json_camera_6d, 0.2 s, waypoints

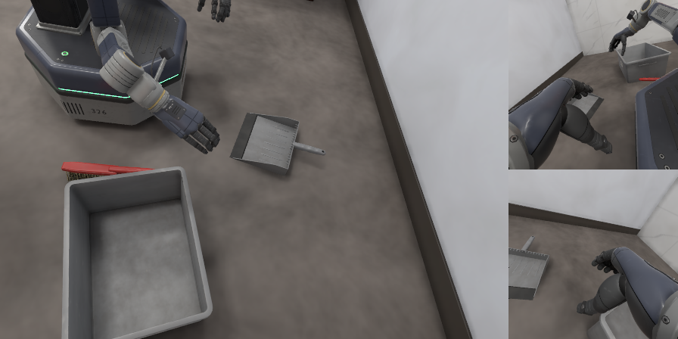R -142 -97 795, 17 37 92, 85 42 -32, 78, tips 15 2 125, 21 95 126, 4 94 125, -12 95 122, -28 96 106. L -160 -537 1028, -36 83 43, -56 -56 61, 96, tips 15 12 123, 21 -106 124, 4 -106 125, -13 -107 122, -28 -104 102. Camera 921, 19 -52 -83
{"right": {"position": [-0.142, -0.097, 0.795], "rotation": [0.501, -0.831, 0.243, 0.849, 0.418, -0.322], "gripper": 0.078, "thumb": [0.015, 0.002, 0.125], "index": [0.021, 0.095, 0.126], "middle": [0.004, 0.094, 0.125], "ring": [-0.012, 0.095, 0.122], "little": [-0.028, 0.096, 0.106]}, "left": {"position": [-0.160, -0.537, 1.028], "rotation": [-0.745, 0.015, -0.667, -0.559, -0.560, 0.612], "gripper": 0.096, "thumb": [0.015, 0.012, 0.123], "index": [0.021, -0.106, 0.124], "middle": [0.004, -0.106, 0.125], "ring": [-0.013, -0.107, 0.122], "little": [-0.028, -0.104, 0.102]}}

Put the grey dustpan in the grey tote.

{"right": {"position": [-0.072, -0.082, 0.864], "rotation": [0.473, -0.829, 0.298, 0.873, 0.392, -0.291], "gripper": 0.080, "thumb": [0.015, 0.000, 0.125], "index": [0.021, 0.095, 0.125], "middle": [0.004, 0.094, 0.125], "ring": [-0.012, 0.095, 0.122], "little": [-0.028, 0.096, 0.107]}, "left": {"position": [-0.160, -0.537, 1.028], "rotation": [-0.745, 0.015, -0.666, -0.559, -0.559, 0.613], "gripper": 0.096, "thumb": [0.015, 0.012, 0.123], "index": [0.021, -0.106, 0.124], "middle": [0.004, -0.106, 0.125], "ring": [-0.013, -0.107, 0.122], "little": [-0.028, -0.104, 0.102]}}
